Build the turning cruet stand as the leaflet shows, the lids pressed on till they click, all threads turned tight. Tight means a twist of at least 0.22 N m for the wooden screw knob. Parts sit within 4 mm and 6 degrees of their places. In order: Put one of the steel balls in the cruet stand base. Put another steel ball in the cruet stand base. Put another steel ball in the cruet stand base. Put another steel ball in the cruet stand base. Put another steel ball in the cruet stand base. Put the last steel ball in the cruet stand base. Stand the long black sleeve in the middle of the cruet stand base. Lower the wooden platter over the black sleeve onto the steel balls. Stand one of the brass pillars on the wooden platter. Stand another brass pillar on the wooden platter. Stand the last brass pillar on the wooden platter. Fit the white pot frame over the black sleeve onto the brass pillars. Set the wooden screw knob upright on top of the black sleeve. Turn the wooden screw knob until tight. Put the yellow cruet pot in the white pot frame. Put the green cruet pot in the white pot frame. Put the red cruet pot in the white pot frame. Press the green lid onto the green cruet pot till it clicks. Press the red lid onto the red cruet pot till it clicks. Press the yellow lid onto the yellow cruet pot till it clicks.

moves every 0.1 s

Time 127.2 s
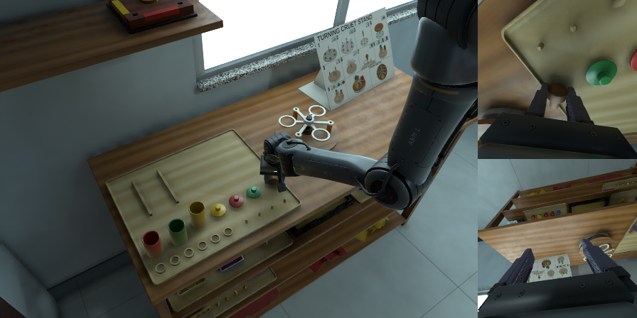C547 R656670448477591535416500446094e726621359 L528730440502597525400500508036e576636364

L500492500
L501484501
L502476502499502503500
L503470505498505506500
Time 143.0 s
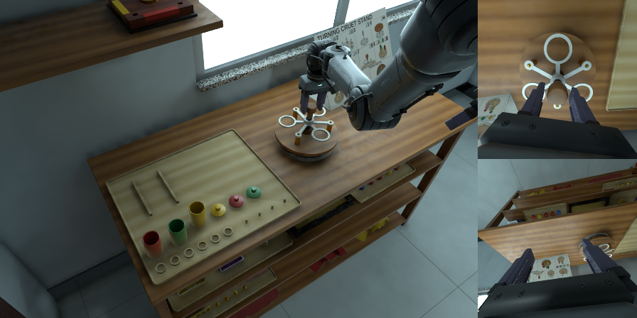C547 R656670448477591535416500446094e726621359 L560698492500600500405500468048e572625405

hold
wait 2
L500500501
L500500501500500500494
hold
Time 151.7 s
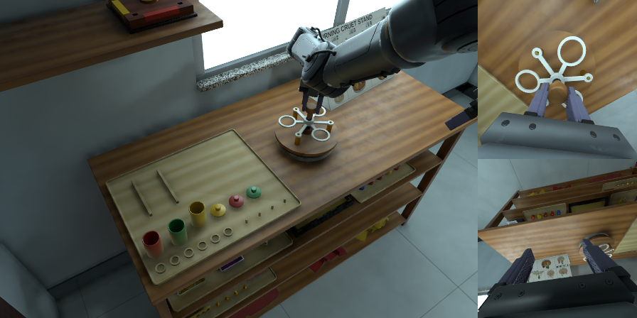C547 R656670448477591535416500446094e726621359 L560698492500600500592500460036e547610419

L500501501500555500500e494491507
L500501501500534500500
L500500501501512500500
hold
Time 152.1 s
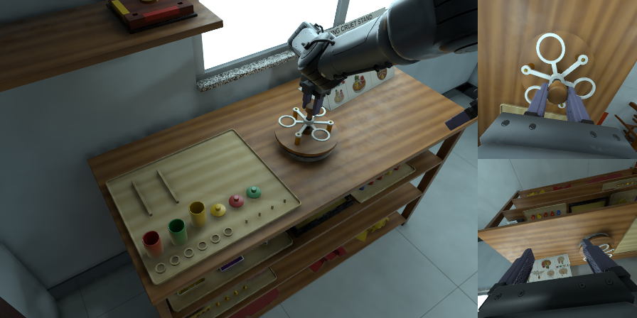C547 R656670448477591535416500446094e726622358 L560698492500600500559500419036e546607421

hold
L500500501500500500512
hold
hold
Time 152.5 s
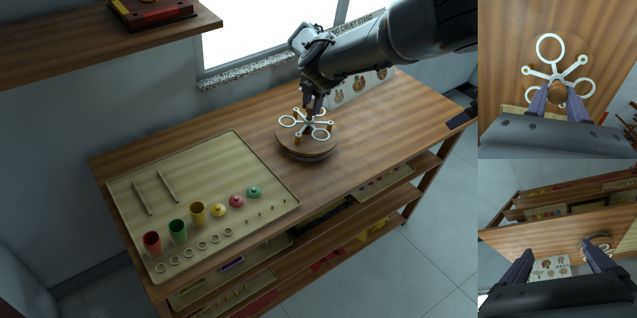C547 R656670448477591535416500446094e726622358 L560698492500600500559500419043e546607421

L500501500
L500501500500496500500
L500500500500475500500
L500500500500454500500
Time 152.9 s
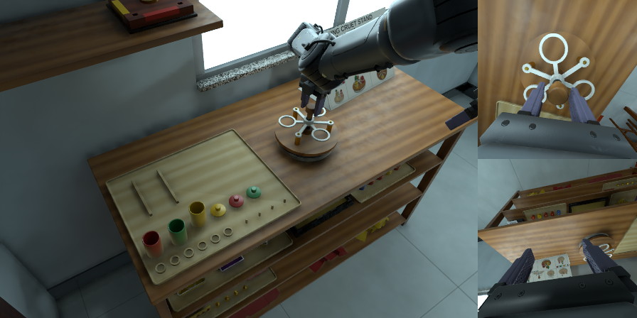C547 R656670448477591535416500446094e726622358 L560698492500600500572500430048e546608421

L501500499500445500500
L501500500500443500500e509514487
L500500500500442500500
L500501499500442501500
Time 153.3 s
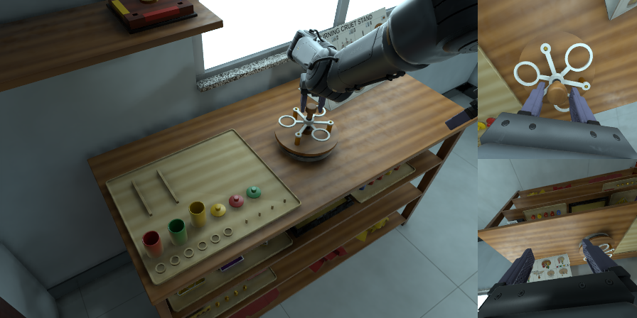C547 R656670448477591535416500446094e726621359 L560698492501600500599499510048e550614416

L500500500500443501500
L500500500500443500500e515516484
L500500500501443500500
L500501500500443500500
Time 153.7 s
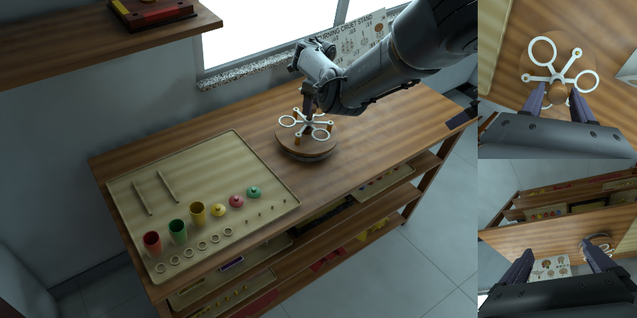C547 R656670448477591535416500446094e726621359 L560698492500600500554500584048e557620410

L500500501500443501500
L500500501500443501500
L500500499500443500500
L500500500501443500500
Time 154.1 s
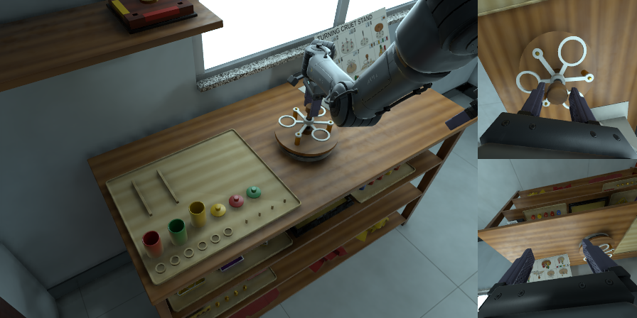C547 R656670448477591535416500446094e726621359 L560698492500600500468500595048e563624405

L500500500500443501500
L500500501500443501500
L500500501500443500500
L500500500500443500500
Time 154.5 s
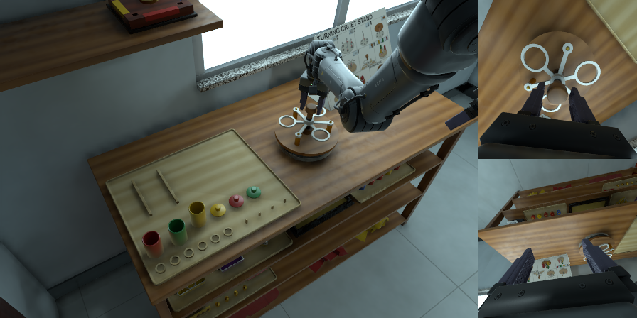C547 R656670448477591535416500446094e726621359 L560698492500600500406500535048e568625404

L500500500500443501500
L500500500500447501484
L500500500500467500500
hold
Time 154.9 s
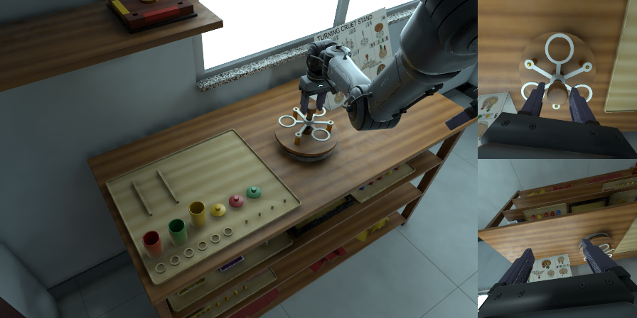C547 R656670448477591535416500446094e726621359 L560698492500600500407500464048e572625405

hold
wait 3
L500500500500500500495
hold
hold
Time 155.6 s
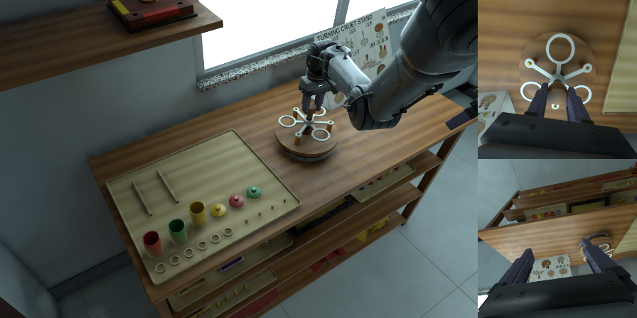C547 R656670448477591535416500446094e726621359 L560698492500600500407500463036e572625405

L500500500500525500500
L500500501500550500500
L500500500500557500500
L500500500500558500500
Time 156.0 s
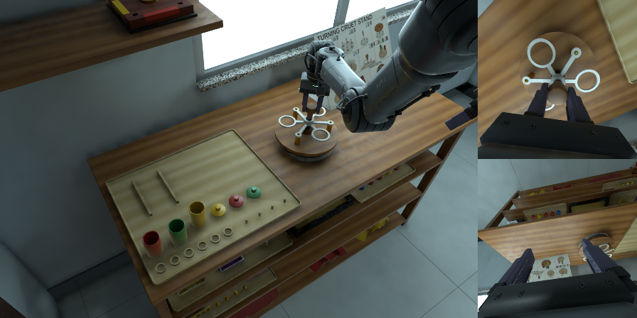C547 R656670448477591535416500446094e726621359 L560699492500600500405500532036e569625404

L500500500500559501500
L500500501500559501500
L500500501500558500500
L500500501501558500500e489496504
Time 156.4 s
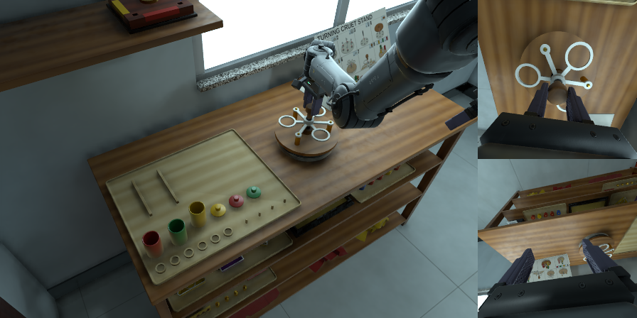C547 R656670448477591535416500446094e726621359 L560699492500600500466500594036e564624405

L500500501501559500500
L500500501500558500500
L500500501501558501500
L500500501501558501500
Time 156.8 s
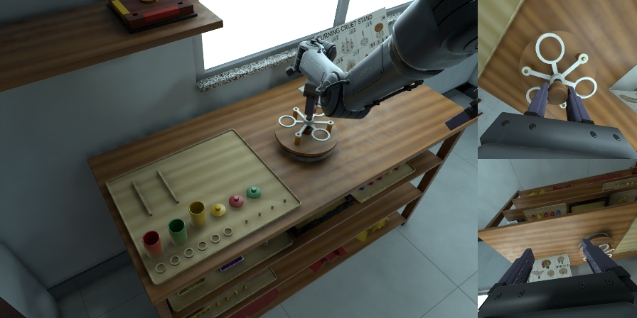C547 R656670448477591535416500446094e726621359 L560699492500600500553500585036e557621409

L500500501500558500500e485488513
L500500501500558500500
L500500501500558500500
L500500501500558500500
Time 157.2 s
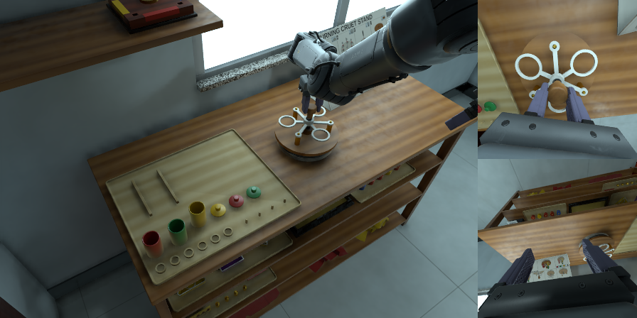C547 R656670448477591535416500446094e726622359 L560699492500600500599500511036e551614416

L500500501500558500500
L500500501501558500500
L500500500501557500500e493490507
L500500500500553500500
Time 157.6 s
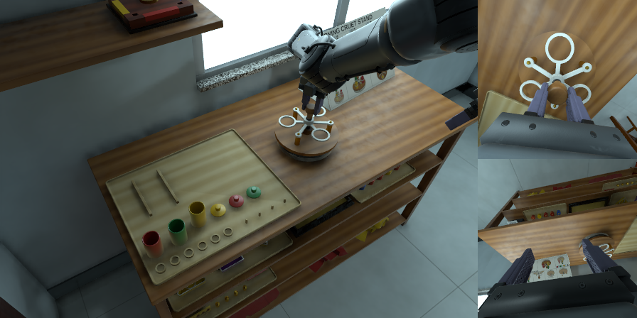C547 R656670448477591535416500446094e726621359 L560699492500600500572500431036e546608420

L500500500500533500500
L500500500500512500500
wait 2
L500500500500499500512
hold
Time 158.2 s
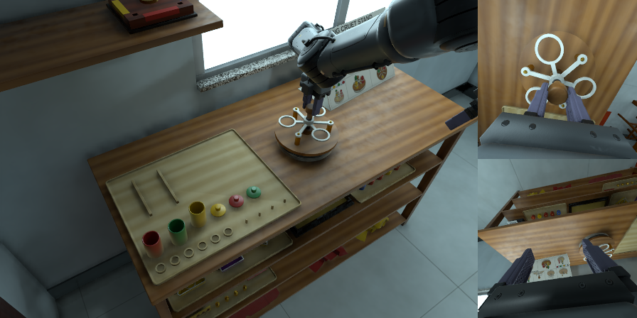C547 R656670448477591535416500446094e726621359 L560699492500600500557500418036e546606422

hold
hold
hold
hold
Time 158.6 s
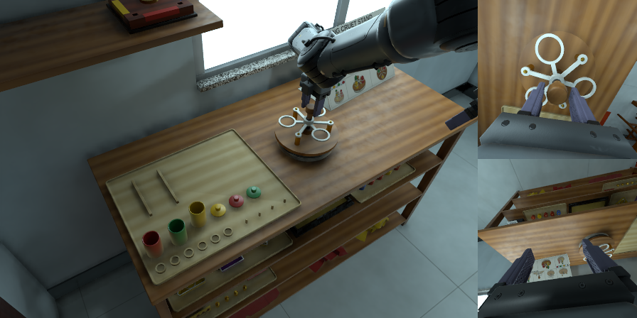C547 R656670448477591535416500446094e726621359 L560699492500600500557500418048e546606422

L500500501500496500500
L500500501500476500500
L500500500500454500500e505512491
L500500499500444500500
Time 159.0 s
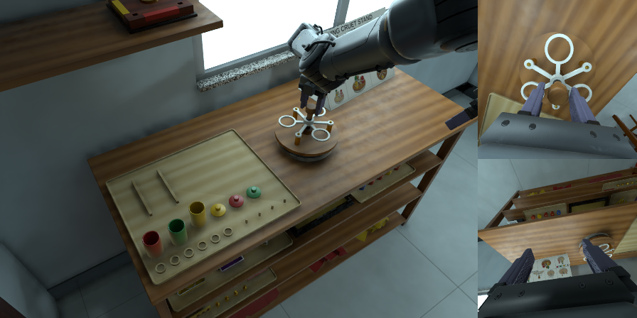C547 R656670448477591535416500446094e726621359 L560699492500600500583500444048e547609420

L500501499500442500500
L500500501500443500500
L500500500500443500500e512515487
L500500500500442501500
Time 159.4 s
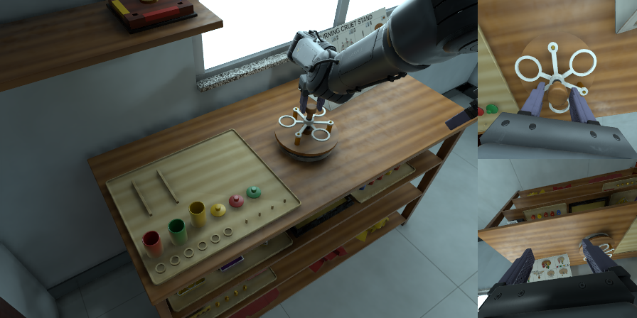C547 R656670448477591535416500446094e726621359 L560698492500600500596500530048e551615415

L501501499500442501500
L501500500500443500500
L500500500500443500500
L500500500501443500500e517513485
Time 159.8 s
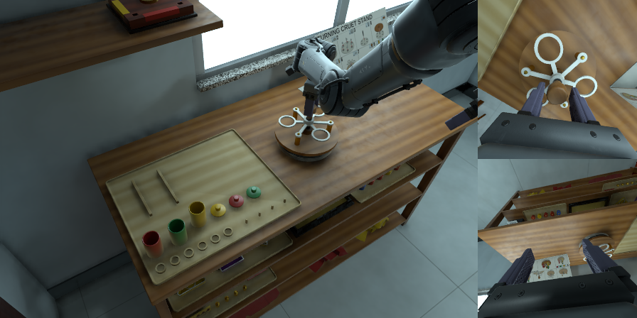C547 R656670448477591535416500446094e726621359 L560699492500600500536500593048e558621410

L500500500501443501500
L500501500500443501500
L500500501500444500500
L500500500500443500500
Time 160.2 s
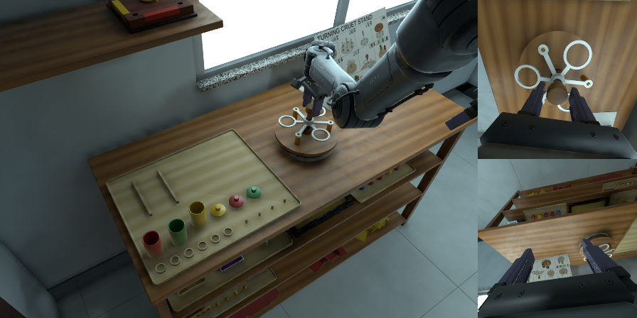C547 R656670448477591535416500446094e726621359 L560699492500600500451500587048e564624405

L500500500500443500500
L500500500500443501500
L500499501500443501500
L500500501500443500500
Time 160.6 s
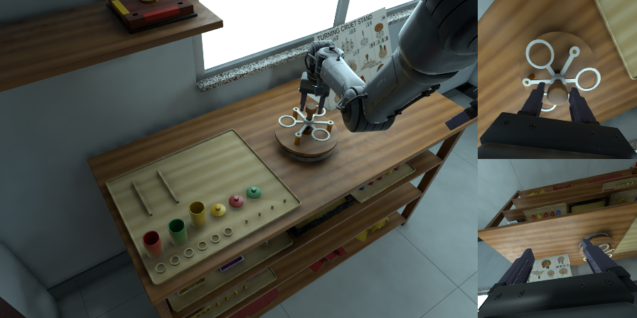C547 R656670448477591535416500446094e726621359 L560699492500600500401500516048e569625404

L500500500500447500484
L500500500500468501500
L500500500500490501500
hold
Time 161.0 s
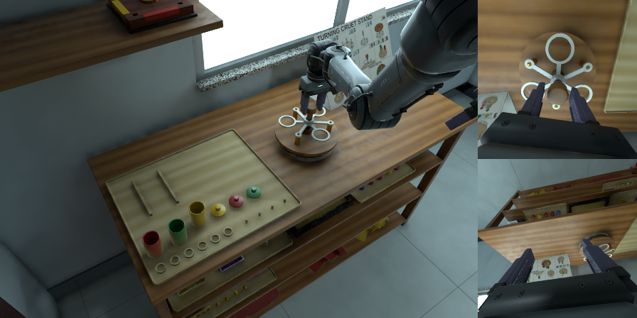C547 R656670448477591535416500446094e726621359 L560699492500600500406500465046e572625405

L499500500500500500500
hold
hold
L500500500500501500495
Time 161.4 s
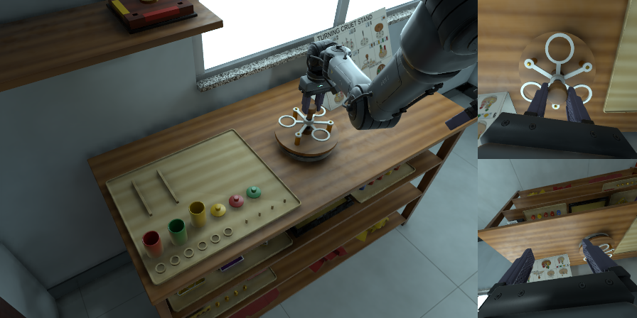C547 R656670448477591535416500446094e726621359 L560699492500600500406500465036e572625405

hold
hold
L500500500500525500500
L500500500500550500500
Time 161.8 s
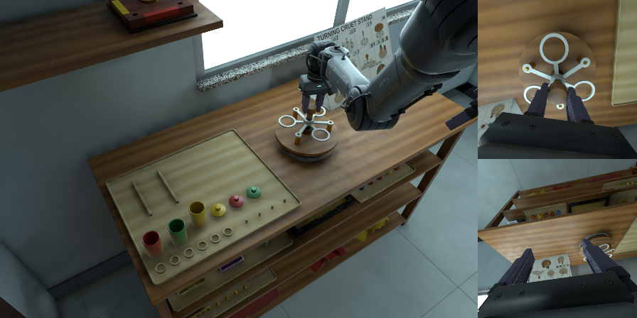C547 R656670448477591535416500446094e726621359 L560699492500600500400500491036e571625405

L500500500500557500500
L500500500500558500500
L500500500500559500500
L500500500500559500500
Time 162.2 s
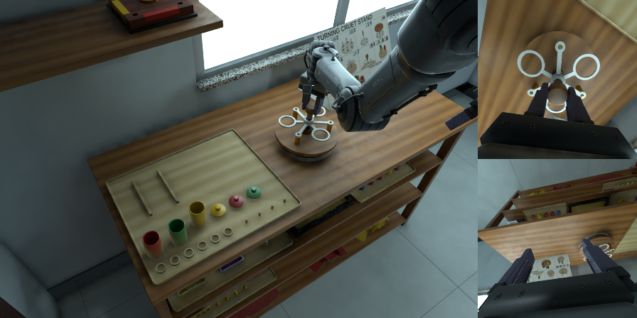C547 R656670448477591535416500446094e726621359 L560699492500600500431500572036e566625404

L500500500500559500500
L500500500500558501500e488496506
L500500500500558501500
L500500501500559500500
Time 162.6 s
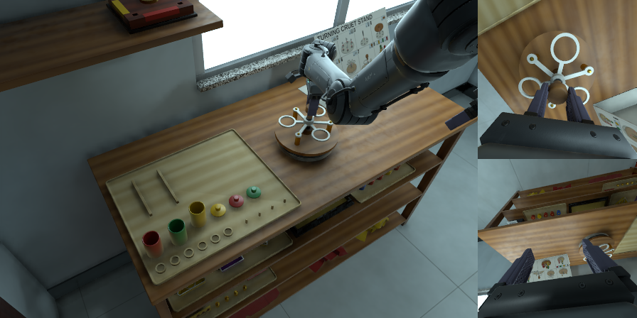C547 R656670448477591535416500446094e726621359 L560699492500600500513500599036e561623407

L500500501500559500500
L500500501500558500500
L500500501500558500500e485487512
L500500501501558501500
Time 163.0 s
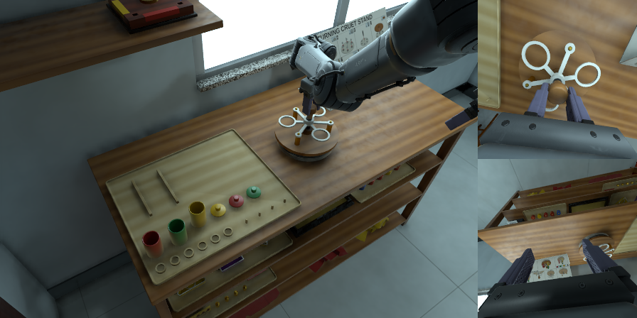C547 R656670448477591535416500446094e726621359 L560699492500600500586500551036e554617413

L500500501501558500500
L500500501500558500500
L500500501500558500500
L500500501500554500500
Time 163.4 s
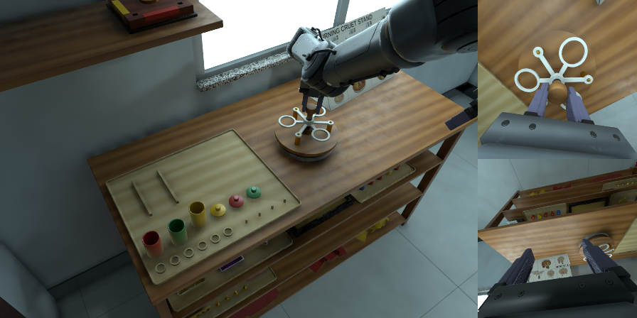C547 R656670448477591535416500446094e726621359 L560699492500600500594500465036e548610419

L500500501500533500500
hold
hold
hold
L500500501501500500512
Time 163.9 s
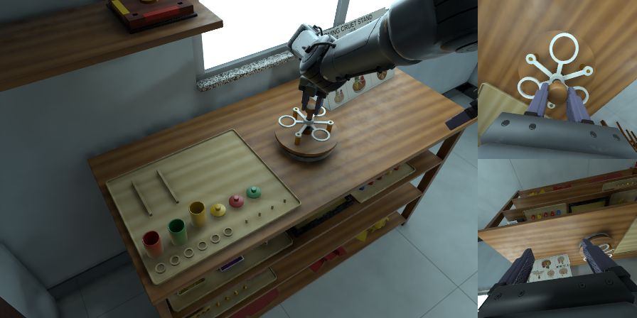C547 R656670448477591535416500446094e726621359 L560699492500600500586500448036e547608420

hold
hold
hold
hold
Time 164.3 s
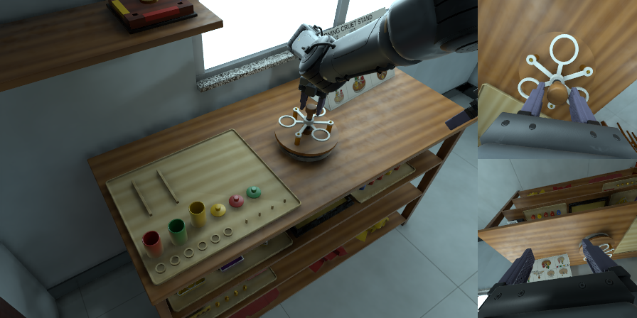C547 R656670448477591535416500446094e726621359 L560699492500600500586500448048e546608420

hold
L500500500500487500500e504506496
L500500500500464500500
L501501499500448500500
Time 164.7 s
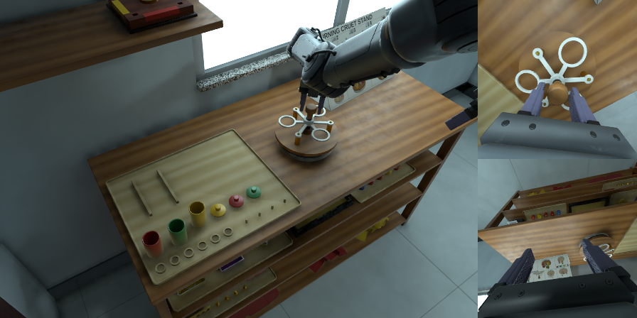C547 R656670448477591535416500446094e726621359 L560699492500600500598500482048e548611418

L501500500500444500500
L500500500500443500500e512515487
L500501500500444500500
L500501499500444500500
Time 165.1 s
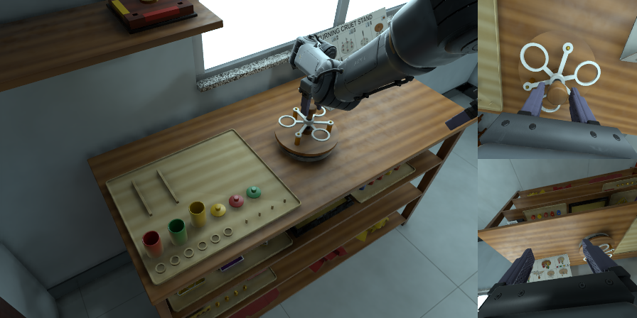C547 R656670448477591535416500446094e726621359 L560699492500600500576500564048e553617413

L500500501500444500500
L500500500500444500500
L500500500500444501500
L500500500500444501500
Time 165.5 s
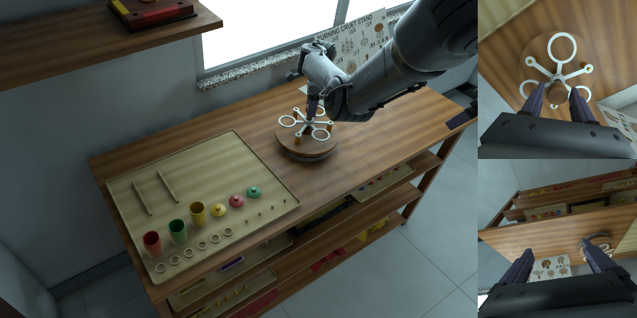C547 R656670448477591535416500446094e726621359 L560699492500600500499500600048e559622408

L500500500501444500500
L500500500500444500500
L500500500500444500500
L501499501500444501500
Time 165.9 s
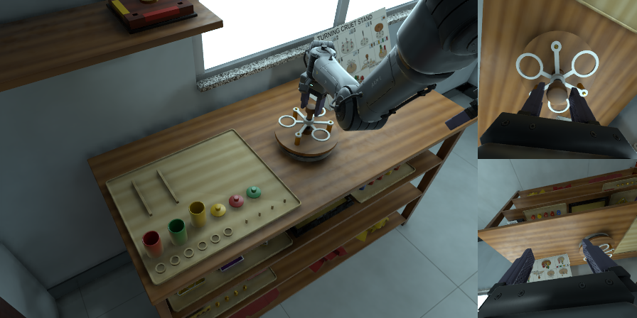C547 R656670448477591535416500446094e726621359 L560699492500600500423500563048e565625404

L500501500500444501500
L500500500500444500500
L500500500500444500500
L500500500500457501492
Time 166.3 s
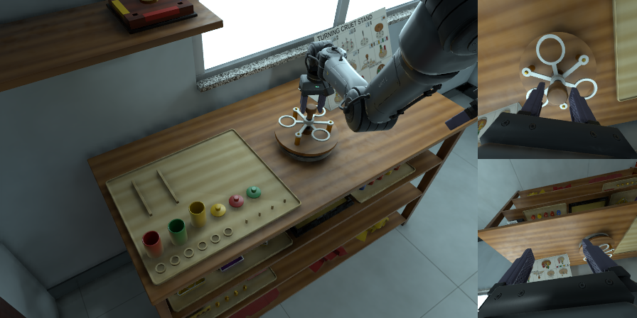C547 R656670448477591535416500446094e726621359 L560699492500600500401500484048e570625404

L500500501500480501500
hold
hold
L500500499500501500492
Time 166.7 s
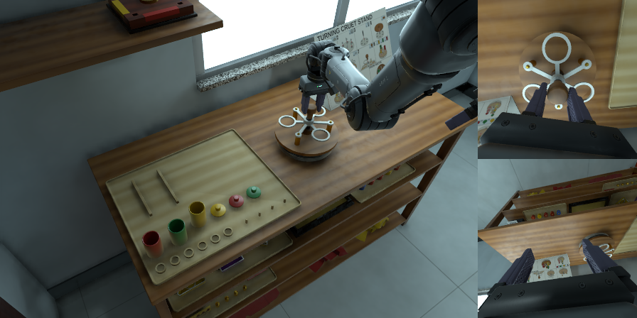C547 R656670448477591535416500446094e726621359 L560699492500600500403500474037e571625405

hold
L500500499500500500492
hold
L500500500500500500492
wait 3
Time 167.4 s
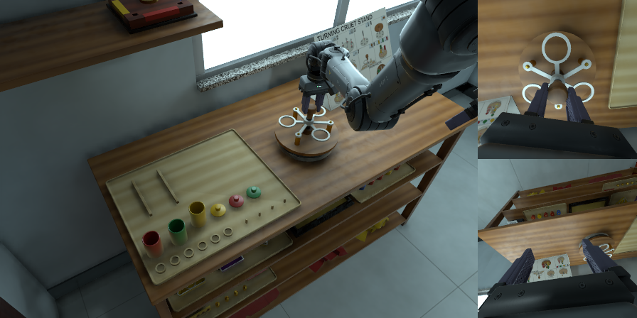C547 R656670448477591535416500446094e726621359 L560699492500600500403500474036e571625405

L500500500500525500500
L500500500500549500500
L500500500500556500500
L500500500500557500500
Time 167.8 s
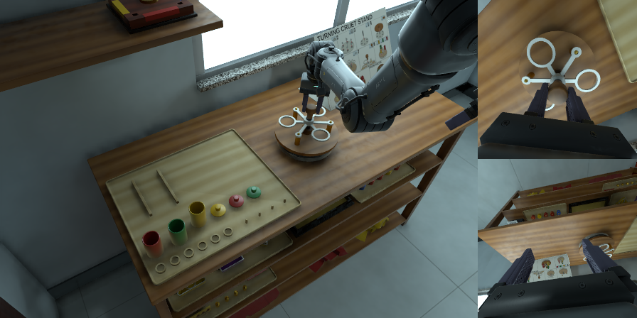C547 R656670448477591535416500446094e726621359 L560699492500600500405500532036e568625404

L500500500500558500500e491498502
L499500500500558500500
L499500500500557501500
L499500500500556501500
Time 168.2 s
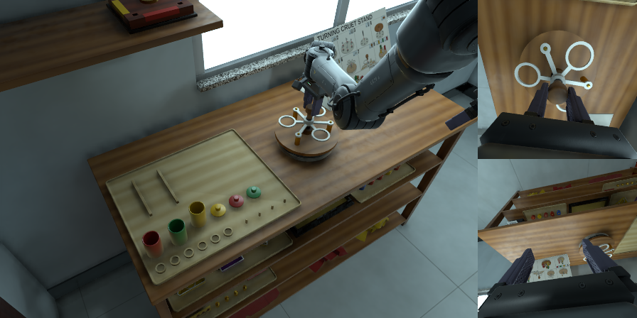C547 R656670448477591535416500446094e726621359 L560699492500600500464500593036e563624405

L499500500500557501500
L499500501500557501500
L499500501500557501500e485490512
L499500501500557501500
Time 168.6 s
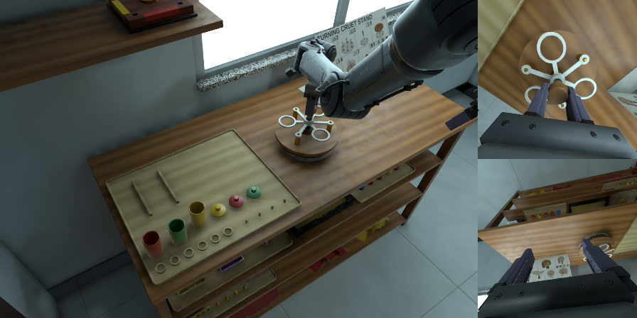C547 R656670448477591535416500446094e726621359 L560699492500600500549500587036e557620410

L499500501500557501500
L499500501500555501500
L499500501500547501500
L500500501500538501500
